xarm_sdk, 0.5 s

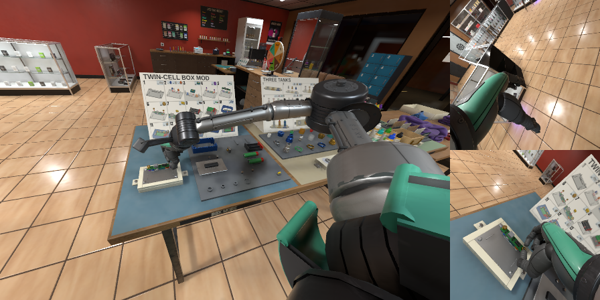R 534 -194 36, 5 1 -100, 100 -4 5, 3, tips 20 34 105, 18 59 108, 6 44 72, -10 40 65, -21 40 59. L 477 360 297, 0 0 -100, -85 -53 0, 96, tips 15 12 123, 21 -106 124, 4 -106 125, -13 -107 122, -28 -104 102. Base. Head -40 30. Camera 130 -58 400, 59 -56 -59, -64 -76 9
right.set_servo_cartesian([534.3, -193.6, 35.9, 176.9, -0.4, 87.7])
right.set_gripper_position(28)
right.move_thumb(19.6, 33.7, 105.4)
right.move_index(18.3, 59.2, 107.9)
right.move_middle(6.4, 44.4, 72.4)
right.move_ring(-9.9, 40.1, 65.2)
right.move_little(-21.1, 40.4, 58.7)
left.set_servo_cartesian([477.2, 359.7, 297.4, -179.9, -0.1, -58.0])
left.set_gripper_position(850)
left.move_thumb(15.1, 12.0, 123.1)
left.move_index(21.1, -105.7, 124.2)
left.move_middle(4.0, -106.2, 125.3)
left.move_ring(-12.5, -106.9, 121.5)
left.move_little(-28.1, -104.4, 102.2)
base.move(0.0, 0.0, 0.0)
head.move(-40.3, 29.9)

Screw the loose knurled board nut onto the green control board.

right.set_servo_cartesian([534.5, -193.7, 36.2, 176.9, -0.4, 87.7])
right.set_gripper_position(0)
right.move_thumb(10.5, 38.3, 105.6)
right.move_index(26.4, 53.4, 107.0)
right.move_middle(6.4, 44.4, 71.6)
right.move_ring(-10.0, 40.1, 65.2)
right.move_little(-20.9, 40.4, 58.9)
left.set_servo_cartesian([477.3, 359.6, 297.5, -179.9, -0.1, -58.0])
